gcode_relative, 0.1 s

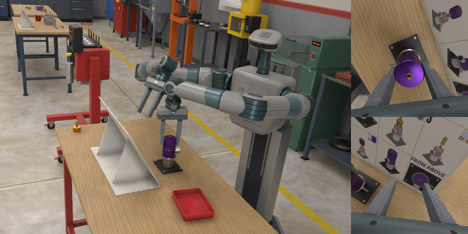R 592 -278 203, 56 3 -83, 6 -100 0, 60. L 600 -89 127, 0 0 -100, 83 -56 0, 57. Base. Camera 1651 908 850, -68 -63 -38, -70 71 8

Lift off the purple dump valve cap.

T2 G91 G1 X0.0 Y0.0 Z0.0 A0.1 B0.1 C0.5 S47.2
